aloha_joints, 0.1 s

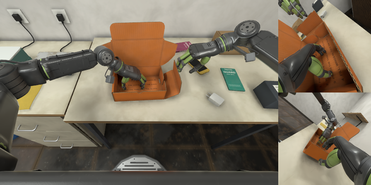R joints 74 55 -73 81 134 -74 -75, 481 -205 134, -1 34 -94, -5 94 34, 44, tips 15 18 124, 24 78 125, 6 78 125, -10 40 65, -21 39 59. L joints 77 33 -90 90 97 -49 -32, 476 28 16, 0 -1 -100, -13 99 -1, 72, tips 15 -2 124, 24 -91 125, 6 -87 124, -10 -41 64, -21 -39 58. Torso joints 409. Base. Head 0 55. Camera 90 -1 517, 57 0 -82, 0 -100 0
[1.335, 0.567, -1.576, 1.579, 1.698, -0.858, -0.555, 0.75, 0.015, -0.002, 0.124, 0.024, -0.091, 0.125, 0.006, -0.087, 0.124, -0.010, -0.041, 0.064, -0.021, -0.039, 0.058, 1.297, 0.966, -1.265, 1.419, 2.347, -1.290, -1.315, 0.46, 0.015, 0.018, 0.124, 0.024, 0.078, 0.125, 0.006, 0.078, 0.125, -0.010, 0.040, 0.065, -0.021, 0.039, 0.059, 0.409, 0.000, 0.000, 0.000, 0.001, 0.960]

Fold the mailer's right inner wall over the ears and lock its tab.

[1.307, 0.564, -1.590, 1.561, 1.689, -0.844, -0.576, 0.71, 0.015, -0.005, 0.125, 0.023, -0.089, 0.126, 0.006, -0.089, 0.125, -0.010, -0.041, 0.064, -0.021, -0.039, 0.059, 1.277, 0.993, -1.238, 1.325, 2.360, -1.387, -1.394, 0.52, 0.015, 0.014, 0.124, 0.024, 0.079, 0.125, 0.006, 0.079, 0.125, -0.010, 0.040, 0.066, -0.021, 0.039, 0.060, 0.408, 0.000, 0.000, -0.001, -0.001, 0.958]
